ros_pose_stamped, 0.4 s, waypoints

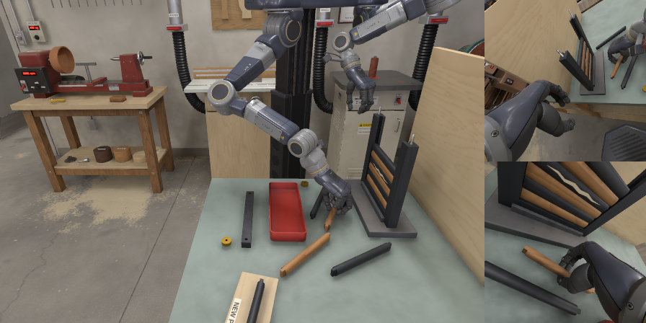R 438 -248 19, 0 -1 -100, 84 54 0, 14, tips 15 32 125, 24 61 125, 7 61 125, -10 42 56, -22 42 51. L 253 3 248, -1 0 -100, -100 0 1, 33, tips 15 -23 124, 23 -71 125, 6 -70 125, -10 -41 66, -22 -39 59. Base. Camera 944 -838 578, -78 42 -47, 48 87 -3
right_pose: {position: {x: 0.4381, y: -0.2480, z: 0.0185}, orientation: {x: 0.482, y: 0.876, z: -0.003, w: 0.002}}
right_gripper: {position: 0.0139}
right_thumb: {thumb_x: 0.0150, thumb_y: 0.0320, thumb_z: 0.1245}
right_index: {index_x: 0.0241, index_y: 0.0608, index_z: 0.1251}
right_middle: {middle_x: 0.0067, middle_y: 0.0609, middle_z: 0.1252}
right_ring: {ring_x: -0.0099, ring_y: 0.0423, ring_z: 0.0561}
right_little: {little_x: -0.0218, little_y: 0.0418, little_z: 0.0510}
left_pose: {position: {x: 0.2534, y: 0.0026, z: 0.2478}, orientation: {x: 0.709, y: -0.706, z: -0.002, w: 0.002}}
left_gripper: {position: 0.0331}
left_thumb: {thumb_x: 0.0149, thumb_y: -0.0225, thumb_z: 0.1241}
left_index: {index_x: 0.0234, index_y: -0.0708, index_z: 0.1254}
left_middle: {middle_x: 0.0063, middle_y: -0.0705, middle_z: 0.1253}
left_ring: {ring_x: -0.0096, ring_y: -0.0405, ring_z: 0.0661}
left_little: {little_x: -0.0218, little_y: -0.0395, little_z: 0.0591}
base: {forward: 0.0000, left: 0.0000, turn_left: 0.000}

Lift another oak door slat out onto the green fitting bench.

right_pose: {position: {x: 0.4391, y: -0.2449, z: 0.0597}, orientation: {x: 0.478, y: 0.878, z: 0.000, w: 0.003}}
right_gripper: {position: 0.0308}
right_thumb: {thumb_x: 0.0149, thumb_y: 0.0214, thumb_z: 0.1245}
right_index: {index_x: 0.0240, index_y: 0.0712, index_z: 0.1251}
right_middle: {middle_x: 0.0066, middle_y: 0.0723, middle_z: 0.1252}
right_ring: {ring_x: -0.0099, ring_y: 0.0423, ring_z: 0.0591}
right_little: {little_x: -0.0208, little_y: 0.0398, little_z: 0.0530}
left_pose: {position: {x: 0.2533, y: 0.0026, z: 0.2480}, orientation: {x: 0.709, y: -0.706, z: -0.002, w: 0.002}}
left_gripper: {position: 0.0336}
left_thumb: {thumb_x: 0.0150, thumb_y: -0.0226, thumb_z: 0.1241}
left_index: {index_x: 0.0233, index_y: -0.0707, index_z: 0.1254}
left_middle: {middle_x: 0.0063, middle_y: -0.0704, middle_z: 0.1253}
left_ring: {ring_x: -0.0097, ring_y: -0.0406, ring_z: 0.0655}
left_little: {little_x: -0.0216, little_y: -0.0395, little_z: 0.0591}
